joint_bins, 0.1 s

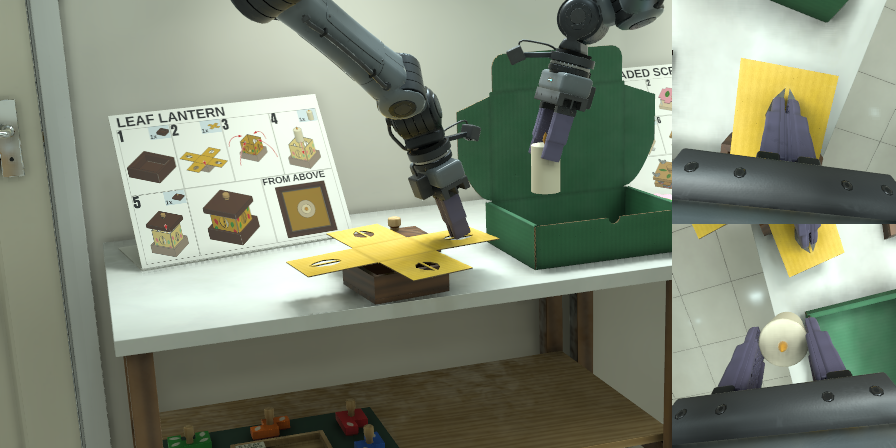R joints -57 13 9 126 -63 -53 142, 50 -202 206, -6 30 -95, 98 19 0, 43. L joints -41 -5 -37 88 17 -38 124, 75 -65 81, 14 -31 -94, -92 -40 0, 2. Torso joints 700. Base. Camera -1527 85 481, 97 3 -23, 2 -100 -6

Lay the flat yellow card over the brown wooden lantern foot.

128 128 128 128 128 128 128 91 128 128 128 127 128 128 128 0 128 128 128 128
